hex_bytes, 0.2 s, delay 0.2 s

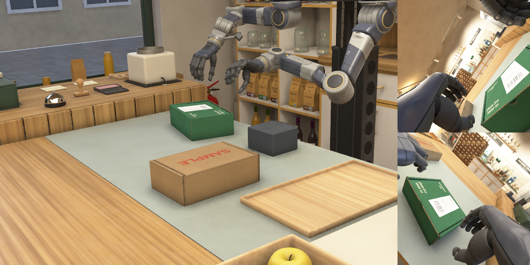R 9 374 2024, -12 98 -14, -62 -18 -76, 42, tips 15 18 124, 21 75 125, 4 75 125, -13 76 122, -27 78 109. L 112 377 1845, -40 68 -61, 71 65 25, 42, tips 14 -18 124, 21 -75 125, 4 -75 125, -13 -75 122, -28 -78 109. Base. Camera 1338, -1 28 96, 100 5 0

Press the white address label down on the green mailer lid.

8008058048008008009048008008008008008008008008008008008008008008008007FE806800800800908800800800800800800800800800800800800800800800800800800
